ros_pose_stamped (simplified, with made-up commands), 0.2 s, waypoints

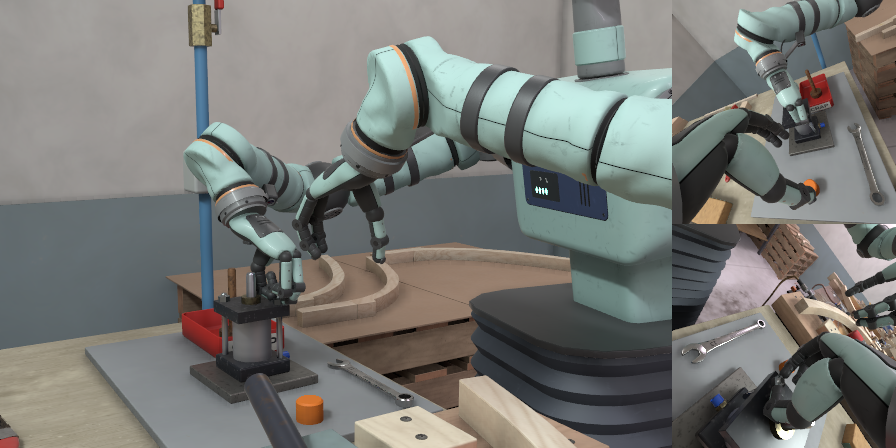R 501 -2 110, 0 0 -100, -42 91 0, 5, tips 14 25 90, 15 50 92, 5 36 63. L 457 131 200, -19 -17 -97, -66 75 0, 60, tips 12 -3 104, 20 -76 105, 5 -75 105. Base. Camera 705 865 346, -30 -94 -15, -95 31 0
right_pose: {position: {x: 0.5012, y: -0.0018, z: 0.1099}, orientation: {x: 0.215, y: -0.977, z: -0.002, w: 0.001}}
right_gripper: {position: 0.0050}
right_thumb: {thumb_x: 0.0143, thumb_y: 0.0252, thumb_z: 0.0905}
right_index: {index_x: 0.0152, index_y: 0.0495, index_z: 0.0922}
right_middle: {middle_x: 0.0052, middle_y: 0.0361, middle_z: 0.0625}
left_pose: {position: {x: 0.4566, y: 0.1308, z: 0.2003}, orientation: {x: 0.350, y: -0.928, z: 0.047, w: 0.121}}
left_gripper: {position: 0.0599}
left_thumb: {thumb_x: 0.0124, thumb_y: -0.0031, thumb_z: 0.1043}
left_index: {index_x: 0.0199, index_y: -0.0758, index_z: 0.1052}
left_middle: {middle_x: 0.0052, middle_y: -0.0754, middle_z: 0.1053}
base: {forward: 0.0000, left: 0.0000, turn_left: 0.000}

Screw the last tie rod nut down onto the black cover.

right_pose: {position: {x: 0.5009, y: -0.0011, z: 0.1101}, orientation: {x: 0.213, y: -0.977, z: -0.001, w: 0.001}}
right_gripper: {position: 0.0047}
right_thumb: {thumb_x: 0.0145, thumb_y: 0.0235, thumb_z: 0.0904}
right_index: {index_x: 0.0159, index_y: 0.0454, index_z: 0.0921}
right_middle: {middle_x: 0.0052, middle_y: 0.0362, middle_z: 0.0618}
left_pose: {position: {x: 0.4567, y: 0.1312, z: 0.2002}, orientation: {x: 0.349, y: -0.928, z: 0.047, w: 0.121}}
left_thumb: {thumb_x: 0.0125, thumb_y: -0.0029, thumb_z: 0.1041}
left_index: {index_x: 0.0198, index_y: -0.0755, index_z: 0.1049}
left_middle: {middle_x: 0.0052, middle_y: -0.0756, middle_z: 0.1053}
base: {forward: 0.0001, left: 0.0000, turn_left: 0.000}
